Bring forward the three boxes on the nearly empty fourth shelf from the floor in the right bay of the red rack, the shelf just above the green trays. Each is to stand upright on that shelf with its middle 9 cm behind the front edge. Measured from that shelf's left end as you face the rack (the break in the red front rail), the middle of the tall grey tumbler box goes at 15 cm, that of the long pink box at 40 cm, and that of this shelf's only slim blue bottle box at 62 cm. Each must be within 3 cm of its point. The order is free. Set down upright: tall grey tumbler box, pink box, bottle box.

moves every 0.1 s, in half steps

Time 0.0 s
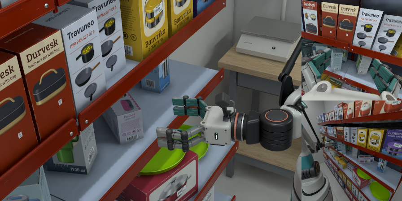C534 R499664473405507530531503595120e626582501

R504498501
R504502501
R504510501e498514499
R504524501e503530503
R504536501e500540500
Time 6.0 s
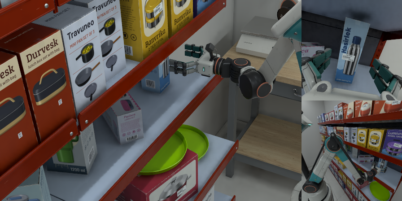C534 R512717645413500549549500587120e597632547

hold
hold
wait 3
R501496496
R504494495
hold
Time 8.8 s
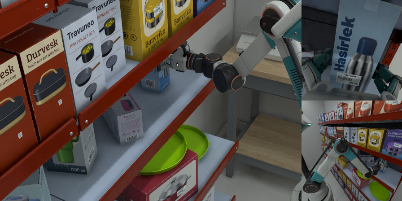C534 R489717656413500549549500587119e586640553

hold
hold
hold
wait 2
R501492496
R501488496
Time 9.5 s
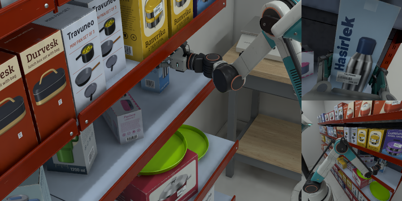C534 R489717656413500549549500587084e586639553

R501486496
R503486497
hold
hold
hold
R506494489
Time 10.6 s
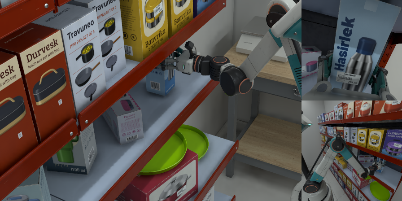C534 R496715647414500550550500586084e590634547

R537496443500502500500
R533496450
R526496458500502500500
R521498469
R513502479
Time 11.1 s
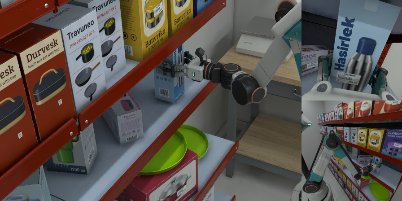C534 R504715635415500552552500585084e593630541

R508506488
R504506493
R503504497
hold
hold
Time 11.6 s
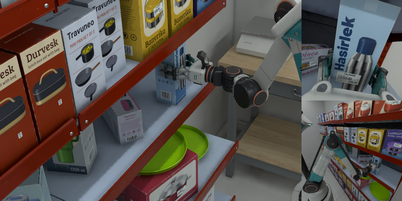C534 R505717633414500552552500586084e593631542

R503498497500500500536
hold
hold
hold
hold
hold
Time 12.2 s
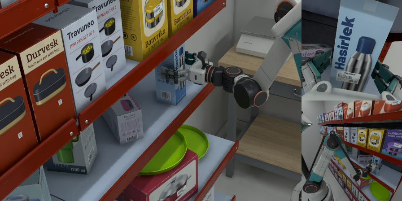C534 R505717633414500552552500586120e593631542

hold
R508498494
R516498488
R532496479
R543496472
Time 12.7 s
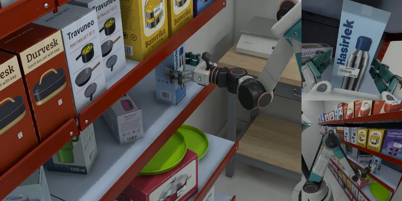C534 R510717630414500552552500586120e594630541

R548496469
R545498471
R533498477
R521498488
hold
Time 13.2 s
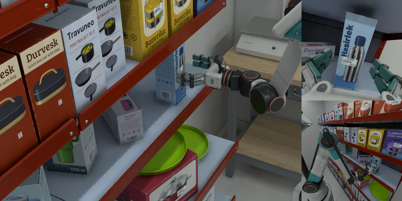C534 R519717625414500552552500586120e598627538

R503496497
R501496496
hold
R501496496
R496494486500502500500
R492492474500506500500
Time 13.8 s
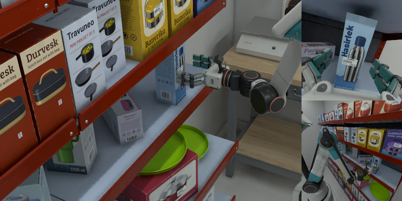C534 R518717624415500552552500585120e598627537

R481486454500510500500
R471480434500514500500
R463480419500516500500
R458484415500516500500
R458488417500518500500
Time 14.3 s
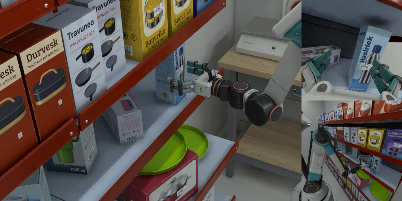C534 R509713606422500563563500578120e596622523

R457494419500518500500
R457498419500518500500
R454502422500518500490
R453508424500518500500
R452516428500518500500
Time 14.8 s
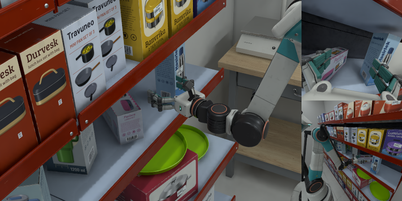C534 R496714584436500577577500564115e587622511

R451522430496518499500
R449528431493518496500
R448534433490520492500
R447540437486520491500
R449544443482518490500
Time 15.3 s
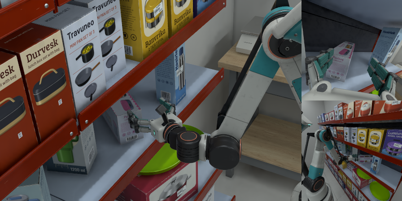C534 R481723565452509587587500549110e572628502

R456542454482516490500
R470530469487512494500
R483518482490506497500
R496508494494502498500
R502500501
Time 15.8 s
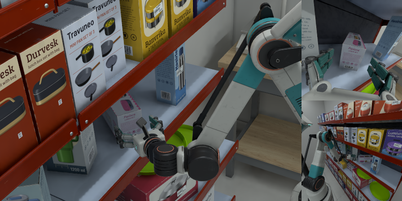C534 R473731556461521590592500540110e565631498

hold
hold
hold
hold
R505496504
R507496504
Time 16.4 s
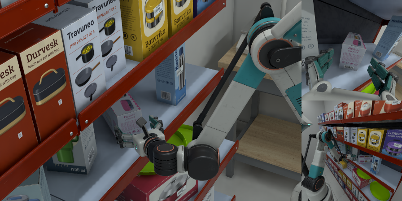C534 R473731557461521590592500540110e565631498

hold
hold
hold
R498500512
R494502523
R486506542
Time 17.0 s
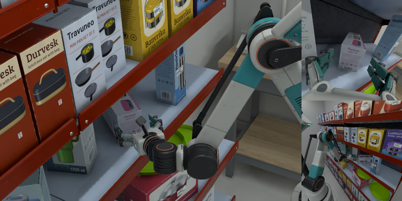C534 R473732559461521590592500540110e565631499

R478510554
R480510555
R485508548
R488506538
R490504532
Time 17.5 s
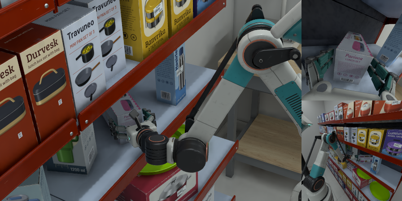C534 R467735573461521590592500540110e559635506

R491504529
R494502525
R496500518
R499500510
hold
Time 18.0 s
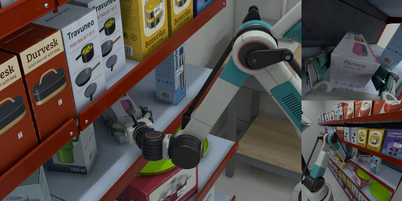C534 R464736579461521590592500540110e557637508

R503498503
R503496503499500502470
hold
hold
hold
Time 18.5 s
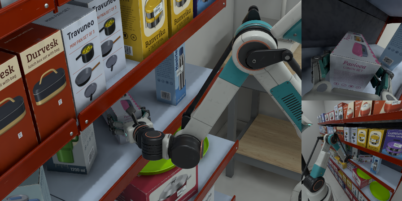C534 R464736579461521590592501540088e557637509

hold
hold
hold
R504492499500500500492
R504486499
R504482501
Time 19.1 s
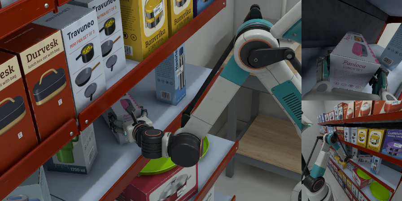C534 R464735579461522589592500540087e559636508

R504482501
R504486501
R504490499504500501500
hold
R502496501
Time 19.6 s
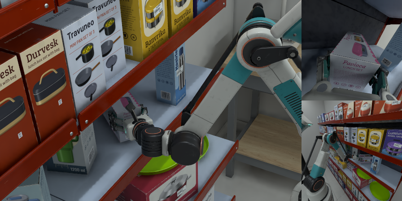C534 R464733579461521590592500540087e560635508

hold
R505496497504504501500
R508496494505510504500
R508496488503516503500
R507496483502522501500
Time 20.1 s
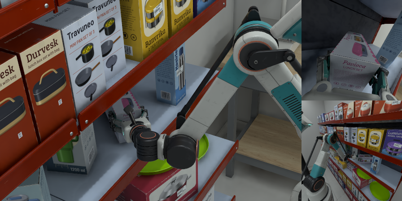C534 R465733577470520593595500531087e558637507

R509494480502528501500
R511496480502530501500
R510496482501530503500
R511496485502530501500
R511496485502530501500
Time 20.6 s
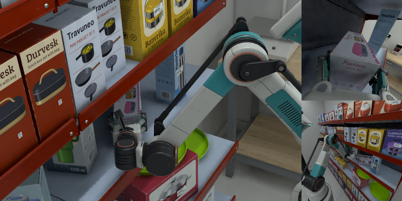C534 R467733572499521598600500501087e551641503

R511496485504530501500
R511494487504530501500
R510494489502530501500
R510498489502530501500
R511500491502528501500
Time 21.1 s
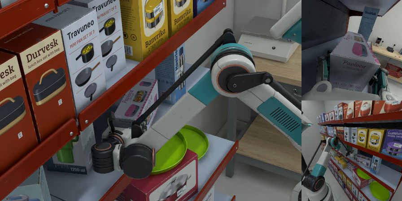C534 R469734568527521594596501472087e544648502

R508506496502518501500
R506510500503508499500
R506508500
R504504501
hold
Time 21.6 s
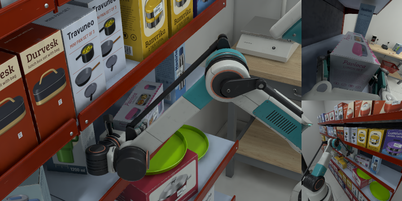C534 R469736567533520592594501466087e540652502

hold
R504500501500500500523
R503500499
R500498494
R497494484
R493490468
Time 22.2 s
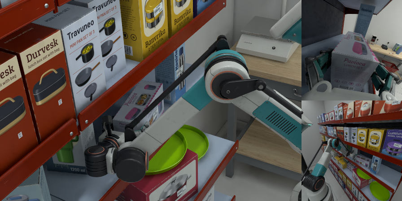C534 R469736565533520592594500466110e540653501

R490488455498500499500
R485486449
R484486451
R490490465
R496492480
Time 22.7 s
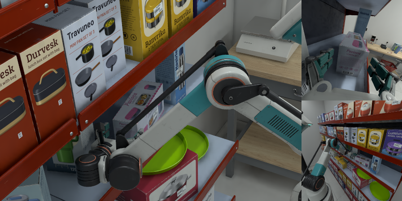C534 R464733553533521592594500466110e539653496

R501494492
hold
hold
R504492499503496499500
R506488496504490499500
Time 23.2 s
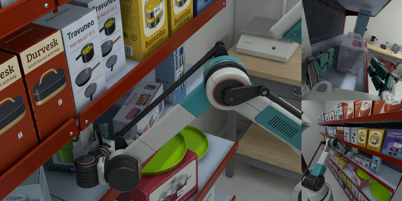C534 R464733552532520593594500467110e539653495

R508480490507482498500
R508472488509476499500
R509468486511470499500
R507468485513466498500
R505470485513466498500
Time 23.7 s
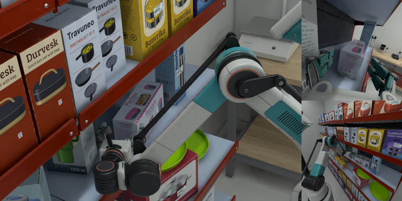C534 R465726548509511599600500491110e547645491

R502472486511466499500
R502472488510466501500
R502474488508466502500
R500476487508466502500
R500478487506464502500
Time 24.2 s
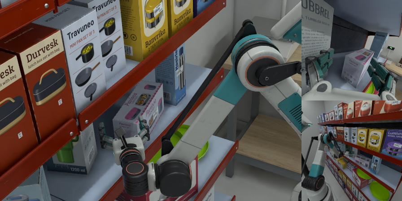C534 R464720544476502597597500524110e557637490

R497480489504464501500
R497480491504464501510
R492482491502464501500
R492486493500464500500
R490488492500464500500
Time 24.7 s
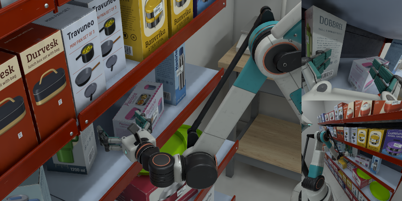C534 R462715541445499583583500555120e567630493

R490488492500464500500
R487490494500464500500
R487492496500464500500
R484494497500464500500
R484496497500462500500
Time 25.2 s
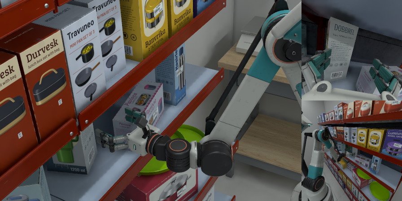C534 R457714539420499560560499580120e574626498

R482498498498462499500
R481500500498464499500
R480502502500466500500
R480502502500470500500
R487500502500478500500
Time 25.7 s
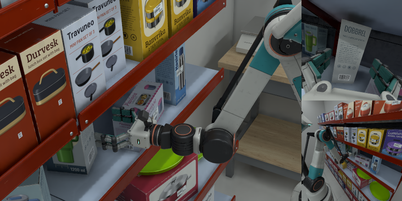C534 R451715538405500531531499595120e575626505

R495500503500488500500
R499498502500494500500
hold
hold
hold
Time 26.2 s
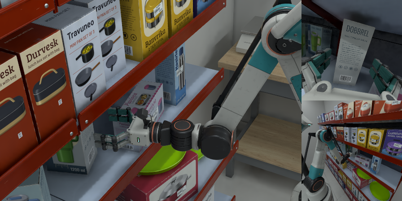C534 R450715538403500525525499597120e574627507

R492498504
R479498508
R460496514499498502500
R444496518
R442496517499498502500
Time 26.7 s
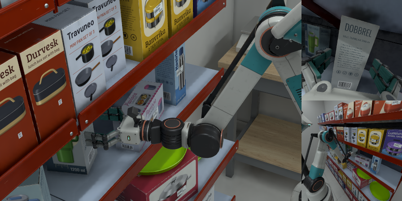C534 R440715541403500524524500597120e570629508

R451496514
R462496513
R467496510
R472496508
R475496507
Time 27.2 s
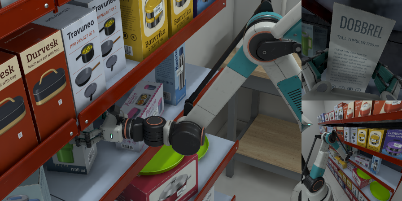C534 R428715544403500523523500597120e564633510

R484496505
R491496503
hold
hold
R504498499500500500483
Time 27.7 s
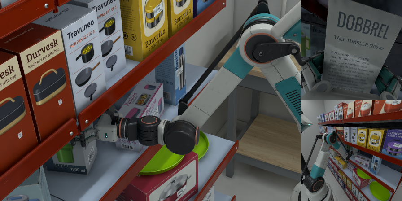C534 R425715545403500523523500597120e563634510

hold
hold
hold
R504494501
R504492501
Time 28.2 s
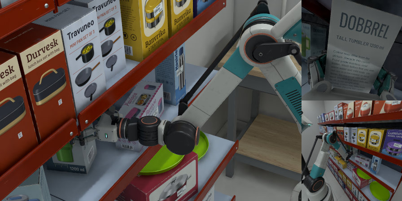C534 R425715545403500523523500597106e563634511

R504488499
R504484499
R506484502
hold
R503492503499500502500
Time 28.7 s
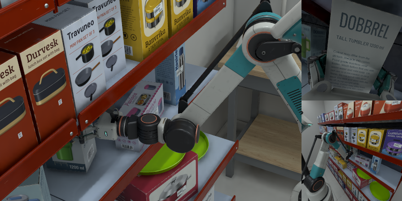C534 R425713544403500523523500597106e564633510

R504494501
hold
hold
hold
hold
R511494497501502503500
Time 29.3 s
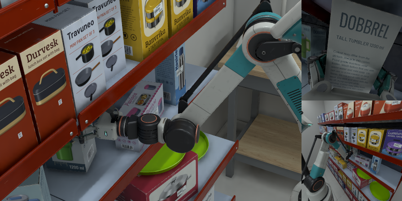C534 R425713544403500523523500597106e564633510

R521494492501506503500
R537494483499512502500
R548494474501518504500
R557494468501520504500
R560494465499522502500
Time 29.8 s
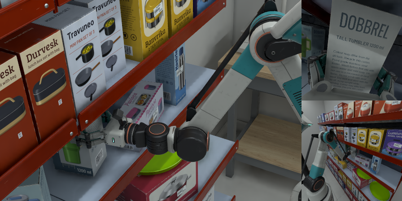C534 R435713539407499536536500593106e568630504

R559494467499522502500
R554494471499518502500
R543496478499514502500
R535498484501512503500
R523500488501508503500
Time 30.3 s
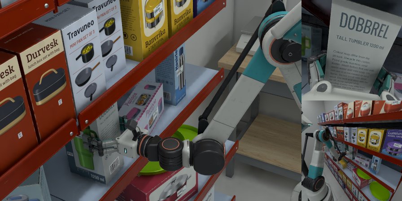C534 R448713531414500551551500586106e572627497

R513504494
R507504498500502500500
R506502502
R504498501501500503500
hold
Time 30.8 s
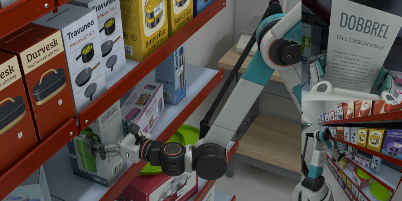C534 R449715530415500552552500585106e570628497

hold
R504498501500500500514
hold
hold
hold
hold
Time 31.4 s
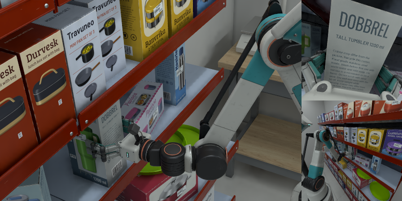C534 R449715530415500552552500585120e570628497

R510496495
R520496490
R538496481
R554496471
R562498465
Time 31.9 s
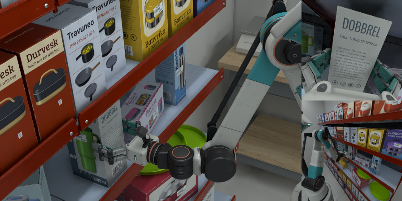C534 R456715526415500552552500585120e574627495

R564500464
R564502464
R564506464
R562508465
R554508469
